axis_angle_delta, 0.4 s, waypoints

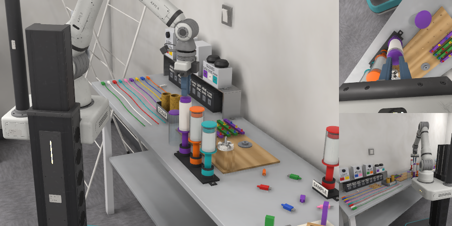R -51 -461 258, 0 0 -100, 97 -24 0, 15. Base. Camera -1940 -694 919, 92 14 -36, 15 -99 0

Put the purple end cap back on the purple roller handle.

position: -0.1 0.0 -2.2
base: 0.0 0.0 0.0
